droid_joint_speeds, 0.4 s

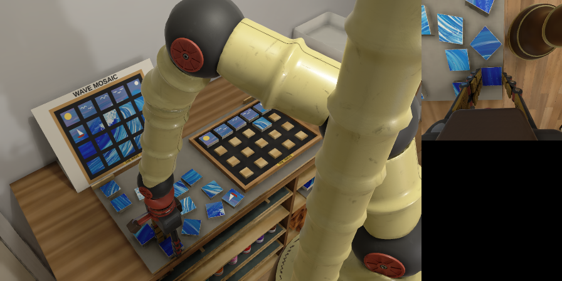R joints -43 22 41 100 0 16 112, 375 318 38, 1 1 -100, -94 -34 -1, 50. Torso joints 263. Base. Camera -160 341 940, 68 -20 -70, -33 -94 -5

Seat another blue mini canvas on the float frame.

[0.00, -0.09, -0.03, 0.05, 0.00, 0.07, 0.00, 0.66, 0.000, 0.000, 0.000, 0.000]
